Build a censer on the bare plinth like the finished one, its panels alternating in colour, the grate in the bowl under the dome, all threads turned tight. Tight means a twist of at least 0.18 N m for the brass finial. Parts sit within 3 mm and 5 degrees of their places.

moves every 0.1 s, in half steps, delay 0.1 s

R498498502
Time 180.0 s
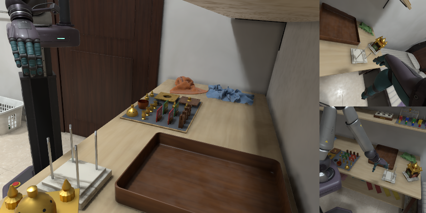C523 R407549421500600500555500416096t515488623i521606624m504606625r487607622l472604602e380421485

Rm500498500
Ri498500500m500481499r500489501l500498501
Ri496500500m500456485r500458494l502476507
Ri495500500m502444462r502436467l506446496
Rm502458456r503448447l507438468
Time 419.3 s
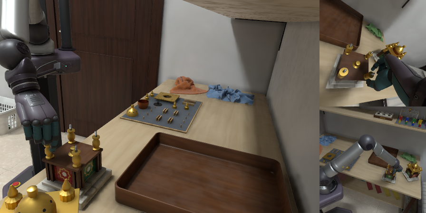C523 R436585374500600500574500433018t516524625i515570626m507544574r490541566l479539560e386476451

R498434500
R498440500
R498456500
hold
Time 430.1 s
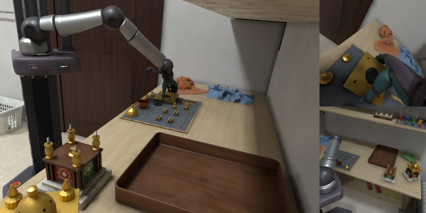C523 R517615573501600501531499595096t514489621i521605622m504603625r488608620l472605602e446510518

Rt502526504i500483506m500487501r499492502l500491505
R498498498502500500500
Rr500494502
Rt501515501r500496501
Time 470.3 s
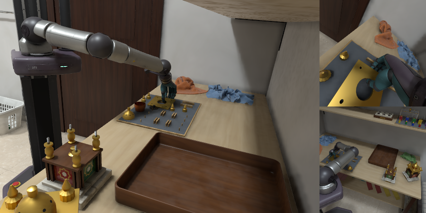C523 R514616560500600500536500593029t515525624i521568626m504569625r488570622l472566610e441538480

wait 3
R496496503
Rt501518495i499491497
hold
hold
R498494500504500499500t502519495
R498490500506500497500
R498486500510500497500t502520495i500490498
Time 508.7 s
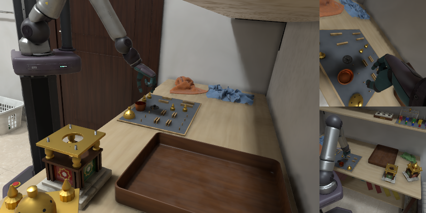C523 R490590514499600499599501514022t515521624i515573625m506543574r490540566l479539560e415463505

R509520646502488500500
R507520647502488500500
R505520647500488500500
R503520645500488498500
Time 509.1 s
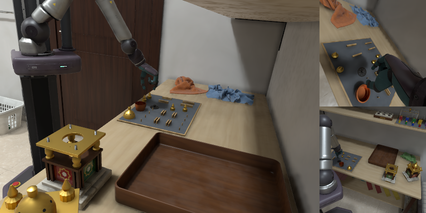C523 R492594541499600499598501522023t515521624i515573625m506543574r490540566l479539560e419467527

R501520645500488498500
R498520642502488500500
R498524628502488500500
R497532606
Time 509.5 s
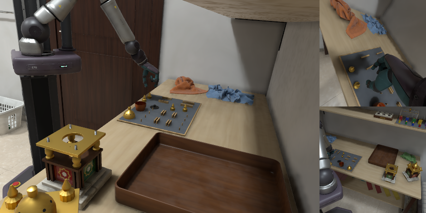C523 R492598564499600499596501529023t515521624i515573625m506543574r490540566l479539560e419472543

R496540569502494500500
R496542539
R498532512
R498518502500500498500
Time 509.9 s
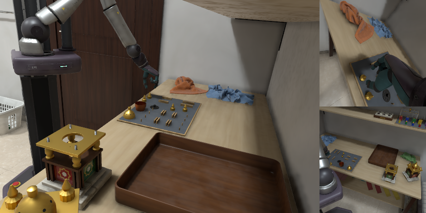C523 R492604573499600500595501531023t515521624i515573625m506543574r490540566l479539560e420478551

hold
hold
R498498498500500500500
hold
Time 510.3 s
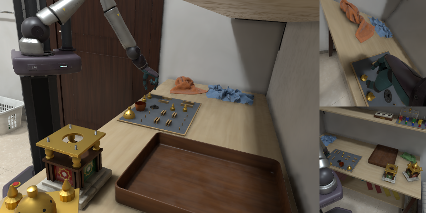C523 R492605573500600500595500531023t515521624i515573625m506543574r490540566l479539560e420479553

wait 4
R498500498
R497500496
hold
hold
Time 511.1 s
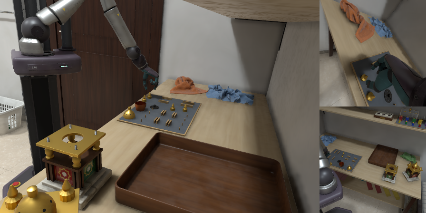C523 R492605573500600500595500531023t515521624i515573625m506543574r490540566l479539560e420479552

hold
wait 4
R498510500
R496522501e503522522
R496532501
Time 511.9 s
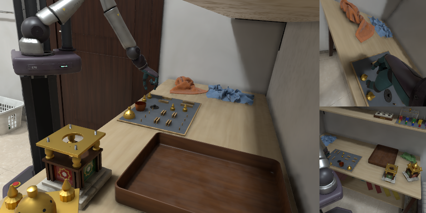C523 R492606573500600500595500531023t515521624i515573625m506543574r490540566l479539560e420480553

R496536501
R498538500
R498538498
R498538498
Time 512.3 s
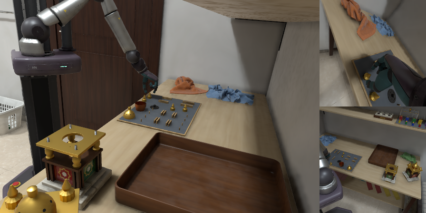C523 R491612573500600500595500531023t515521624i515573625m506543574r490540566l479539560e422485557

R498534498
R498524500
hold
hold
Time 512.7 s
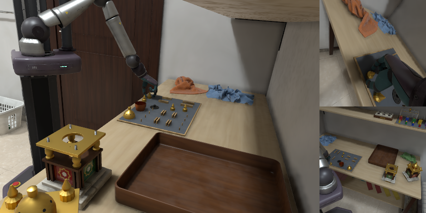C523 R491618573500600500595500531023t515521624i515573625m506543574r490540566l479539560e423489560

hold
Rt500504501i500495500
hold
Rt500504500i500495500
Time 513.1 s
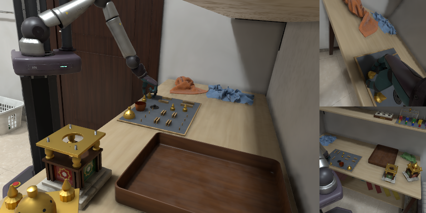C523 R491618573500600500595500531020t515522624i515571626m506543574r490540566l479539560e423489560

Rt500505500i500495500
Rt500505500i500495500
Ri500495500
Rt499500500i500495500
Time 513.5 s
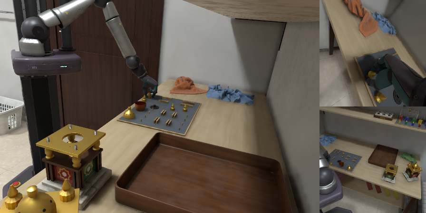C523 R491618573500600500595500531011t515528625i516565626m506543574r490540566l479539560e423489560

Rt500501499i500498499
Rt500506498i500495498m500500499r500500499l500500499
Rt501512497i501492497m500500497r500500497l500500498
Rt501513497i501490497l500500497
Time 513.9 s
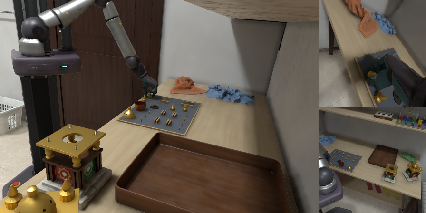C523 R491618573500600500595500531010t515529624i515563625m506544574r490540565l479539559e423489560

R498498498m500500497r500500497
R498496498i502489497m500500497r500500497l501500497
R498482498m500500497r500500497
R498468500m500500497r500500497l501501498
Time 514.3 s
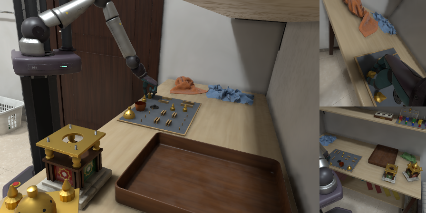C523 R491617573500600500595500531009t515529624i516563625m506544570r490540561l479539555e423489560

R498458500m500500497r500500497l500500498
R498458498
R498468498m500500497r500501497l500500498
hold
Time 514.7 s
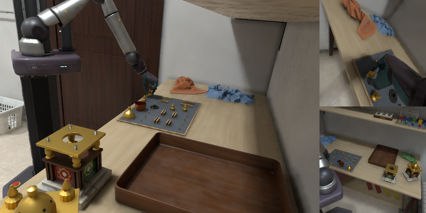C523 R491612573500600500595500531009t515529624i516563625m506544567r490540559l479539554e421485557

Rm500500497
Rr499501499l500501499
hold
Rm500501499r499501499l500501499
R499488496
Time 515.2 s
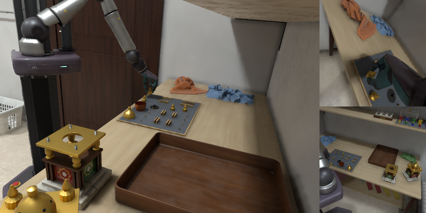C523 R491610573500600500595500531009t515529624i516563625m507544564r490541557l479540552e421483556

R499470490
R497458466500506500500r500502499l500501499
R496456428500514500500
R494464392500522500500
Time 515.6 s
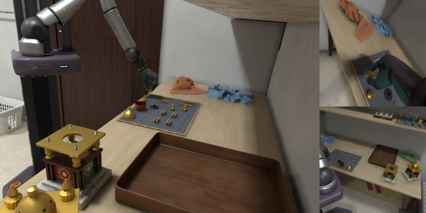C523 R491606570500600500595500530010t515529624i516563625m507545563r490542556l478541551e420480553

R493468368500526500500
R492472358500528500500
R489472354500528500500
R487472354500528500500
